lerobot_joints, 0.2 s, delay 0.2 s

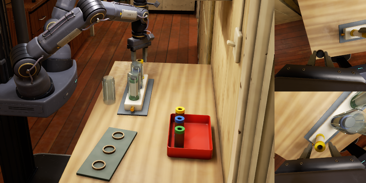R joints -26 62 25 68 -38 73 -80, 479 127 132, 0 0 -100, -65 -76 0, 56. L joints 3 18 -10 90 -18 68 -21, 457 348 212, 0 0 -100, -26 -96 0, 26. Torso joints 482. Base. Camera 700 -1549 839, -12 88 -46, 99 13 -1
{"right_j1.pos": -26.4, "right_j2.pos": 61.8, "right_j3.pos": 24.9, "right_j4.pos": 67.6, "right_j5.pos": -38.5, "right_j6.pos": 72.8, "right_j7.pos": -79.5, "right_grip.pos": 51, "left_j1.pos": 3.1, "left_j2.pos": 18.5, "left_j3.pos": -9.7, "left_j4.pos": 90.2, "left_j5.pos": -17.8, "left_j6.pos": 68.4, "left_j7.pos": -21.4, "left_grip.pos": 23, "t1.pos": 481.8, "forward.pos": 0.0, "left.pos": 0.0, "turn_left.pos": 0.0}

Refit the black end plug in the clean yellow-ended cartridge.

{"right_j1.pos": -24.2, "right_j2.pos": 56.5, "right_j3.pos": 27.7, "right_j4.pos": 72.7, "right_j5.pos": -38.8, "right_j6.pos": 74.4, "right_j7.pos": -88.3, "right_grip.pos": 67, "left_j1.pos": -4.2, "left_j2.pos": 20.4, "left_j3.pos": -7.5, "left_j4.pos": 93.4, "left_j5.pos": -19.0, "left_j6.pos": 66.7, "left_j7.pos": -10.6, "left_grip.pos": 0, "t1.pos": 481.8, "forward.pos": 0.1, "left.pos": 0.0, "turn_left.pos": 0.0}
